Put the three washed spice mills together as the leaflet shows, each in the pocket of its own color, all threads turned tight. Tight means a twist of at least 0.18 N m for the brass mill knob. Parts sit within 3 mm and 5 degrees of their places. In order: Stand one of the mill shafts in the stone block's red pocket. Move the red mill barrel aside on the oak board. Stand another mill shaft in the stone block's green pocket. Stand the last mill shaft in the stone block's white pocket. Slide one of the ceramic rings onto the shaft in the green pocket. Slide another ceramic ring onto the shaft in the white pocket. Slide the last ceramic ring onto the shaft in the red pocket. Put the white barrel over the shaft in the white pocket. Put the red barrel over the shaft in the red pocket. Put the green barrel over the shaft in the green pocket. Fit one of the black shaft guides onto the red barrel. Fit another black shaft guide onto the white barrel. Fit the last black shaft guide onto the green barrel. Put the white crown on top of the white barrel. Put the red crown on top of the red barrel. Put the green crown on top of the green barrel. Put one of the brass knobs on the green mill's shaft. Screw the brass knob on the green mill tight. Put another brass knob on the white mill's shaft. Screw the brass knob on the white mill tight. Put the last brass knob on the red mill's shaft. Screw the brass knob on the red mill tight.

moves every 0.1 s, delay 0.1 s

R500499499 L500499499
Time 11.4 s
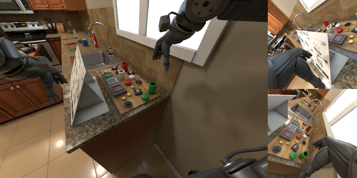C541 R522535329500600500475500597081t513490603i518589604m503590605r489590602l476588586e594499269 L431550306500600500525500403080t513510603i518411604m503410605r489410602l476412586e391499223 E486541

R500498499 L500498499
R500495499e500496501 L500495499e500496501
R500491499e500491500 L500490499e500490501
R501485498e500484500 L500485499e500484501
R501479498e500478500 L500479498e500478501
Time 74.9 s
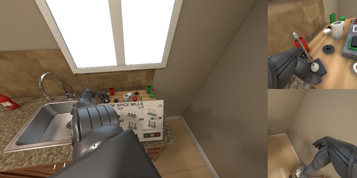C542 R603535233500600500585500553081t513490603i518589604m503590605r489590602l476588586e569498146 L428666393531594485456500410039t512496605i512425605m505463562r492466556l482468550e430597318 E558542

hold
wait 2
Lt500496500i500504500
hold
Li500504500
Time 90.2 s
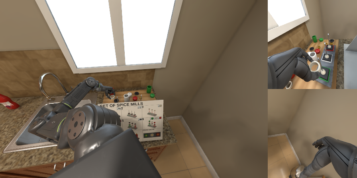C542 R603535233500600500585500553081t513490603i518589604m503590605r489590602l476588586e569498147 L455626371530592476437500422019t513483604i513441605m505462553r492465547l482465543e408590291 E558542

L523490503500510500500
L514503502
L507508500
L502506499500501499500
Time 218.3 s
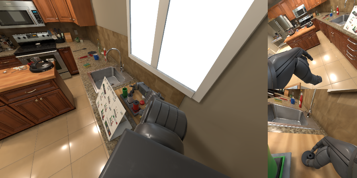C542 R493666427463593503507500600012t512522604i513557605m505536562r492534556l482533550e527599335 L375590187518597518571500430037t512495604i513427606m505463562r491466555l482467550e436565112 E435542

hold
R500498499500500501500t500505500i500494500
hold
Rt500505500i500494500
Ri501495500
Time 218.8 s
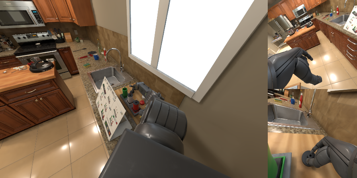C542 R492666427462593503507500600007t513525605i513553606m505537562r492534556l482533550e527600335 L375590187518597518571500430037t512495604i513427606m505463562r491466555l482467550e436565112 E435542

Rt500504498i501494498r500500499
R501499499t501509497i502490496m500500498r500500498l500500498
Rt501513496i502488495m500500497r500500497
Rl501500498
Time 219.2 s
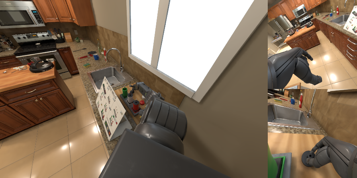C542 R492666427462592503507500600006t513525604i513550605m505537562r492534554l482533549e527600335 L375590187518597518571500430037t512495604i513427606m505463562r491466555l482467550e436565112 E435542

Rm500500497r500500498l501501498
Rr500500498
Rm500500497r500500498l500500498
hold
Rm500500497r499500498l500500498
hold
Rt502513496m500500498r500500498l500501498
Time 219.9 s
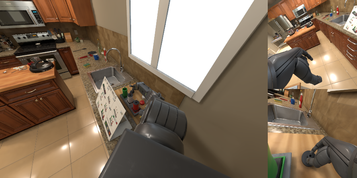C542 R492666427462593503507500600005t513526604i513550605m505537556r492534550l482533545e527600335 L375590187518597518571500430037t512495604i513427606m505463562r491466555l482467550e436565112 E435542

R501499499m500500498r500501498
R501495499
R501486499
R500474498500499500500
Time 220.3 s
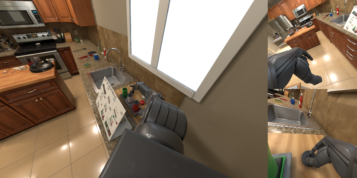C542 R493666427462593503507500600005t513526604i513550605m505537554r492535548l482534544e528600335 L375590187518597518571500430037t512495604i513427606m505463562r491466555l482467550e436565112 E435542

R498460495500498500500
R495449489500496500500
R490441482500493500500
R486438475500490500500
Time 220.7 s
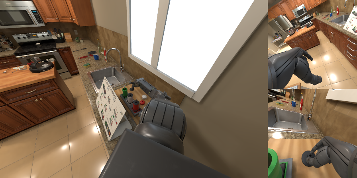C542 R492653425462593502505500600005t513526604i513550605m505537554r492535548l482534543e536598334 L375590187518597518571500430037t512495604i513427606m505463562r491466555l482467550e436565112 E435542

R483437471499488500500e535478498
R482437470499487500500
R482440470499487500500
R484447473499488500500
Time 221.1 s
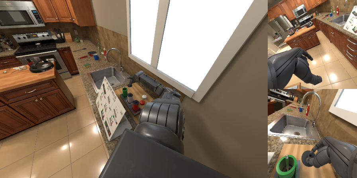C542 R486634417463593498493500600005t513526604i513550605m505537553r492535548l482534543e547592333 L375590187518597518571500430037t512495604i513427606m505463562r491466555l482467550e436565112 E435542

R487458477500490500500
R491474483500492500500
R494492489
R497503494
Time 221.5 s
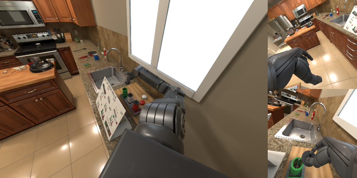C542 R482621410464593494483500598005t513526604i513550605m505537553r492535548l482534543e552588333 L375590187518597518571500430037t512495604i513427606m505463562r491466555l482467550e436565112 E435542

R500506497
hold
hold
R501499499
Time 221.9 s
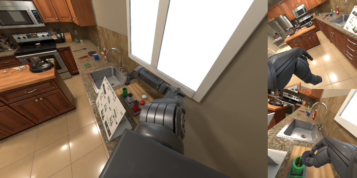C542 R482623409464593493481500598005t513526604i513550605m505537553r492535548l482534543e552588333 L375590187518597518571500430037t512495604i513427606m505463562r491466555l482467550e436565112 E435542

hold
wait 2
R494500498500499500500
R488500497
R483501496
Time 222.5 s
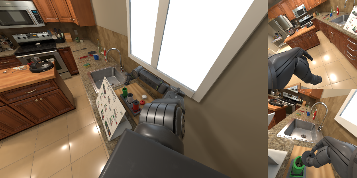C542 R481623409464593493481500598005t513526604i513550605m505537553r492535548l482534543e552588333 L375590187518597518571500430037t512495604i513427606m505463562r491466555l482467550e436565112 E435542

R483501496
R488503497
R494506498
R498507499
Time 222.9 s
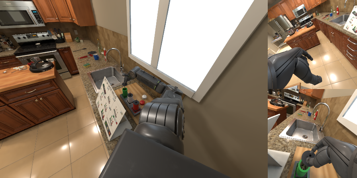C542 R476624408464593493480500598005t513526604i513550605m505537553r492535548l482534543e549588335 L375590187518597518571500430037t512495604i513427606m505463562r491466555l482467550e436565112 E435542

R500508499
hold
R501503499
hold
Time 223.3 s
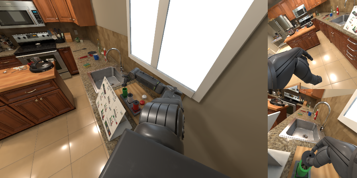C542 R475626408464593493480500598005t513526604i513550605m505537553r492535548l482534543e548589334 L375590187518597518571500430037t512495604i513427606m505463562r491466555l482467550e436565112 E435542

hold
hold
R501500499
R501503499
R501505499e500498501
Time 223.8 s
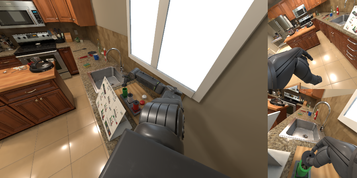C542 R475626408464593493480500598005t513526604i513550605m505537553r492535548l482534543e549589334 L375590187518597518571500430037t512495604i513427606m505463562r491466555l482467550e436565112 E435542

R501507499
R501507499
R501507499
R501507499
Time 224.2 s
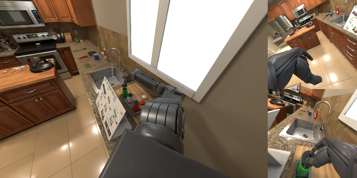C542 R475629408464593493480500598005t513526604i513550605m505537553r492535548l482534543e549589334 L375590187518597518571500430037t512495604i513427606m505463562r491466555l482467550e436565112 E435542

R501507499
R501507499
R501507499
R501507499
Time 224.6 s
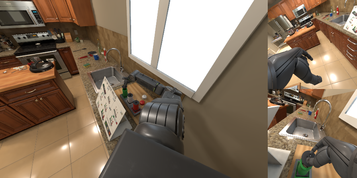C542 R475631408464593493480500598005t513526604i513550605m505537553r492535548l482534543e548590334 L375590187518597518571500430037t512495604i513427606m505463562r491466555l482467550e436565112 E435542

R501507499
R501506499
R501506500
R501507500
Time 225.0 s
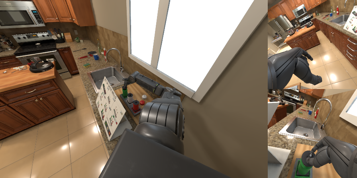C542 R475634408464593492480500598005t513526604i513550605m505537553r492535548l482534543e548591334 L375590187518597518571500430037t512495604i513427606m505463562r491466555l482467550e436565112 E435542

R501507499
R501507499
R501507499
R501507499
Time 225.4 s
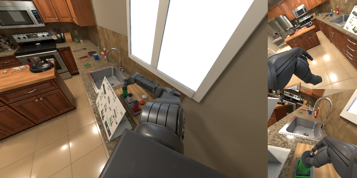C542 R475636408464593493480500598005t513526604i513550605m505537553r492535548l482534543e547592333 L375590187518597518571500430037t512495604i513427606m505463562r491466555l482467550e436565112 E435542

R501506499
hold
hold
hold
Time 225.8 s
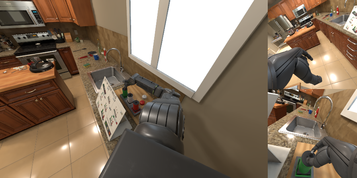C542 R475638408464593493480500598005t513526604i513550605m505537553r492535548l482534543e547592333 L375590187518597518571500430037t512495604i513427606m505463562r491466555l482467550e436565112 E435542

Rt500513496i501490497m500501499r500501499l500501499
hold
Rt500510497i501492498
Rt501503499i501497499m500499500l500499501
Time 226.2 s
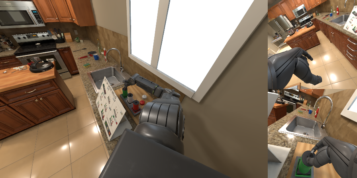C542 R475638408464593493480500598005t513527604i513551605m505538553r492535547l482535543e547593333 L375590187518597518571500430037t512495604i513427606m505463562r491466555l482467550e436565112 E435542

Rt501499500i501500499m500499501r500499501l500499501
Rt500498500i500500499
Rt500498500i500501500
Rt500497500i499502500
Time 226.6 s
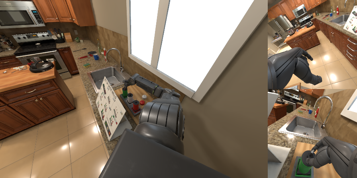C542 R475638408464593493480500598008t513524604i513553605m505537553r492535548l482534544e547593333 L375590187518597518571500430037t512495604i513427606m505463562r491466555l482467550e436565112 E435542

Ri500502500
Rt500499500i500502500m500500502r500500502l501500501
Ri500502500m500500503r500499503l500500501
Rm500500505r500499503l500499504
Rm500498504r500500505l500499503
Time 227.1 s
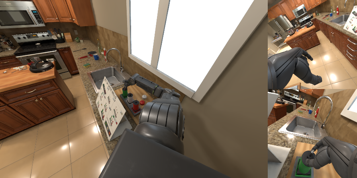C542 R475638408464593493480500598011t513522604i513555605m505537555r492534550l482534544e547593333 L375590187518597518571500430037t512495604i513427606m505463562r491466555l482467550e436565112 E435542

Ri500501500m500500505r500500504
Rm500500504l500500501
Rr500500502l500500501
hold
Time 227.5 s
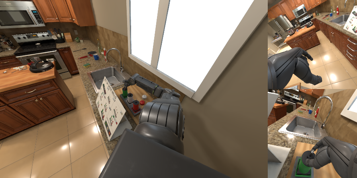C542 R475638408464593493480500598011t513522604i513557605m506536561r492534554l482533547e547593333 L375590187518597518571500430037t512495604i513427606m505463562r491466555l482467550e436565112 E435542

R501496499t500493500i500506500l501500502
R501489499t500488500i500512500
R503486499500501499500t500484500i500516500
R508488499501504499500l500500501
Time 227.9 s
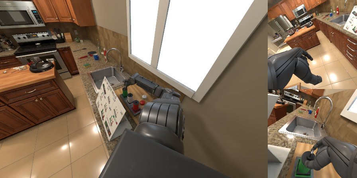C542 R475637408464593493481500598023t513515604i513565605m505536562r492534556l482533549e547592333 L375590187518597518571500430037t512495604i513427606m505463562r491466555l482467550e436565112 E435542

R517497498501508498500
R527506497501512498500
R536514497500516497500
R543519496500519496500
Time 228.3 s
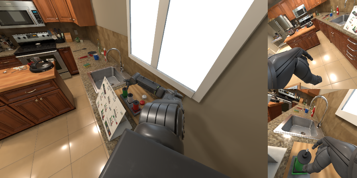C542 R481636408465594497489500599037t513506604i513574605m505536562r492534556l482533550e550593331 L375590187518597518571500430037t512495604i513427606m505463562r491466555l482467550e436565112 E435542

R547522496500522495500
R549523496500523495500e512514479
R549524496499523495500e510512480
R550524496499523495500e508512481
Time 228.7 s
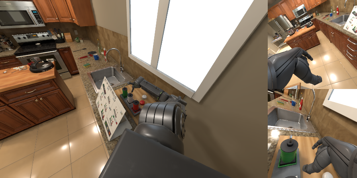C542 R495643407470595504512500599037t513505604i513574605m505536562r492534556l482533550e554597325 L375590187518597518571500430037t512495604i513427606m505463562r491466555l482467550e436565112 E435542

R550524496499523495500e506512482
R550524496499523495500
R548523497498522495500
R545522497498521495500
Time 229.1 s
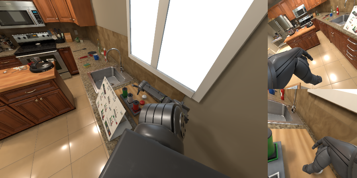C542 R511651406476597509537500593037t513505604i513574605m505536562r492534556l482533550e556601319 L375590187518597518571500430037t512495604i513427606m505463562r491466555l482467550e436565112 E435542

R538518497498518496500
R529514498499514497500
R519509498499509498500
hold
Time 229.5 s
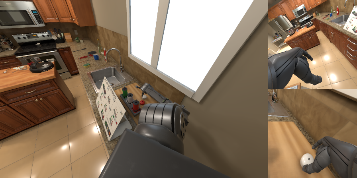C542 R523657406482598511554500584037t513505604i513574605m505536562r492534556l482533550e556604316 L375590187518597518571500430037t512495604i513427606m505463562r491466555l482467550e436565112 E435542

hold
hold
hold
R500505500
R500511500
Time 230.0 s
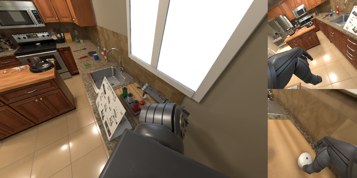C542 R524657406483598511556500583037t513505604i513574605m505536562r492534556l482533550e556605315 L375590187518597518571500430037t512495604i513427606m505463562r491466555l482467550e436565112 E435542

R500519499
R500523499
R501523499
R501519499e495504500
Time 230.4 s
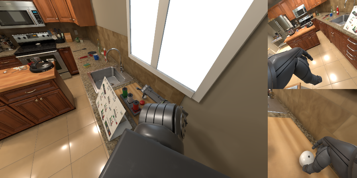C542 R524662406483598511556500583037t513505604i513574605m505536562r492534556l482533550e554606315 L375590187518597518571500430037t512495604i513427606m505463562r491466555l482467550e436565112 E435542

R501512499e497502501
Re499500501
hold
hold
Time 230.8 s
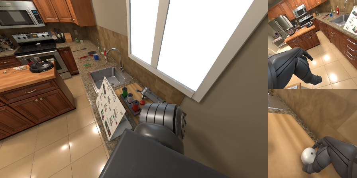C542 R524667406483598511556500583037t513505604i513574605m505536562r492534556l482533550e552607315 L375590187518597518571500430037t512495604i513427606m505463562r491466555l482467550e436565112 E435542

R500501500t500504500i500496500
R500501500501500501500t500506500i500494500
R500501500
Rt500505500i500494500
Rt499500500i500499500
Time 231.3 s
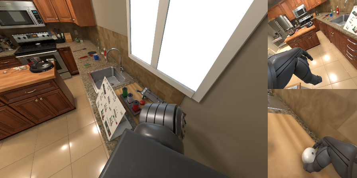C542 R524668406483598512556500583031t513509604i513569605m505536562r492534556l482533550e552607315 L375590187518597518571500430037t512495604i513427606m505463562r491466555l482467550e436565112 E435542

Rt500508500i500492500m500500499r500500499l500500499
Rt501516498i501484498m500500498r500500497l500500498
Rt502522496i502479496m500500497l501500498
Rt501521496m500500497l501500498
